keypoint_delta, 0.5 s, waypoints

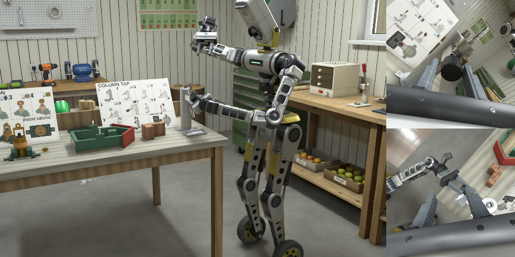R 55 156 2031, -17 74 -65, -97 0 25, 52. L 0 391 1965, -41 0 91, 76 -56 34, 44. Base. Camera 580, 0 27 96, 100 1 0

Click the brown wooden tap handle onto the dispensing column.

L501500500445471475553528524 B500500500
